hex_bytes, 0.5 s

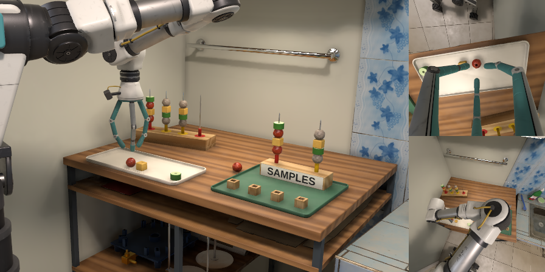R -218 427 1476, 1 100 0, -26 0 96, 41, tips 0 -27 199, 23 13 199, -23 14 199. Base. Camera 501, 1 26 97, 100 -2 0

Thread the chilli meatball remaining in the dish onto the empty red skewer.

803803819800800800C34800800800800800800800800800800800800
